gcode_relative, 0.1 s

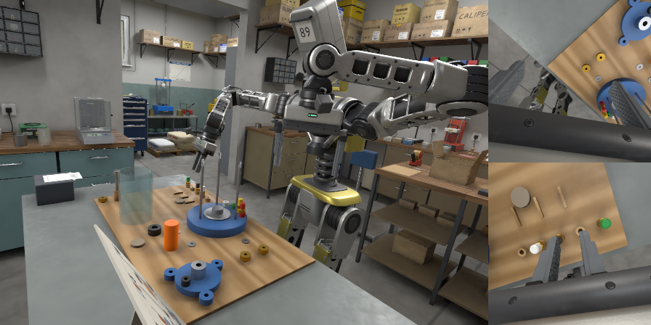R 430 -262 961, 34 2 -94, 4 -100 -1, 26. L 400 350 1152, 0 0 -100, 71 -71 0, 110. Base. Camera 793 789 1301, -47 -84 -26, -88 46 9

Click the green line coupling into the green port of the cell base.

T1 G91 G1 X3.0 Y-13.6 Z-5.3 A0.1 B0.0 C-0.6 S26.3
